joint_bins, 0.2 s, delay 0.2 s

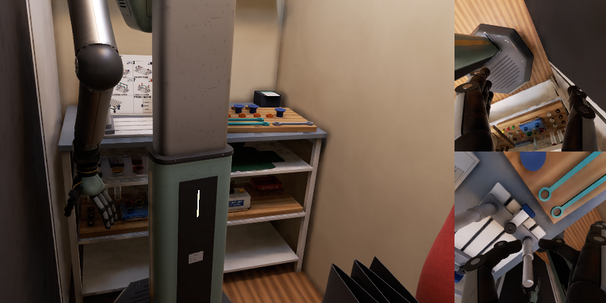R joints 90 42 -117 110 -66 -8 -66, 449 -230 969, -2 -3 -100, -75 -66 3, 24, tips 0 -22 129, 23 99 132, 0 20 131, -23 102 129. L joints -49 1 0 97 0 -48 -131, 75 251 671, 0 2 -100, 66 75 1, 126, tips 0 76 145, 23 -74 147, 0 -74 147, -23 -74 147. Torso joints 903. Base. Camera -1014 407 1301, 81 -47 -35, -48 -87 6

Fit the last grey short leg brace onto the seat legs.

127 158 122 128 133 126 120 49 128 128 128 128 128 128 128 128 128 128 128 128 129 128 128 127 128 129 128 255 128 128 128 128 128 128 128 128 128 128 128 128 129 128 128 128
